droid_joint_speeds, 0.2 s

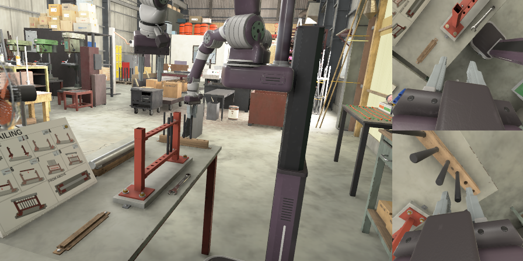R joints 36 69 25 58 0 29 -6, 437 -460 191, 0 0 -100, -50 -87 0, 32. L joints 55 3 42 97 25 50 -131, 297 400 473, 18 -30 -94, -85 -52 0, 42. Torso joints 961. Base. Camera -86 1177 527, 28 -93 -24, -95 -30 5

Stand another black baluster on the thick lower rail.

[0.00, 0.11, -0.02, -0.08, 0.00, -0.02, 0.00, 0.66, 0.00, 0.00, 0.00, 0.00, 0.00, 0.00, 0.00, 0.55, 0.000, 0.000, 0.000, 0.00]
